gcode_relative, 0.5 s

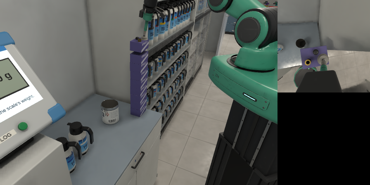R 166 -666 511, 4 -29 -96, -74 -65 17, 0. Camera 563 440 816, -28 -82 -49, -95 31 1

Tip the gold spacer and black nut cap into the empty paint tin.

G91 G1 X19.6 Y-0.4 Z0.3 A-0.5 B-0.2 C0.0 S0.0
